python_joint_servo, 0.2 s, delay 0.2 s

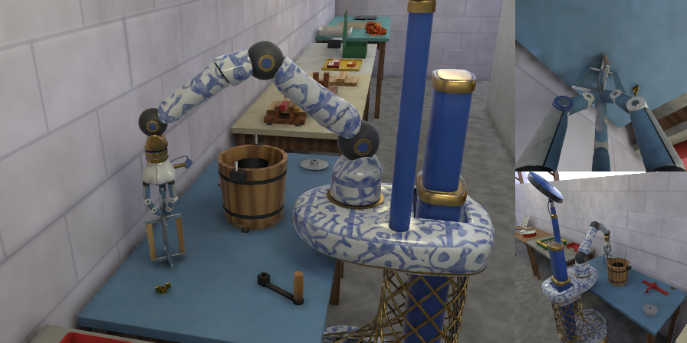R joints -17 42 5 81 -4 57 -87, 573 182 172, 0 0 -100, -32 95 0, 4, tips 0 -11 147, 7 5 146, -9 6 147. Torso joints 523. Base. Camera 2 1314 814, 23 -89 -40, -97 -24 -2
arm.servo_j([-0.291, 0.734, 0.079, 1.413, -0.064, 0.996, -1.514])
arm.gripper.move(0.004)
arm.move_thumb(0.000, -0.011, 0.147)
arm.move_index(0.007, 0.005, 0.146)
arm.move_middle(-0.009, 0.006, 0.147)
torso.move(0.523)
base.move(0.000, 0.000, 0.000)

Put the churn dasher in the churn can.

arm.servo_j([-0.267, 0.601, 0.066, 1.398, -0.064, 1.154, -1.486])
arm.gripper.move(0.001)
arm.move_thumb(0.000, 0.004, 0.139)
arm.move_index(-0.009, -0.005, 0.135)
arm.move_middle(0.010, -0.007, 0.134)
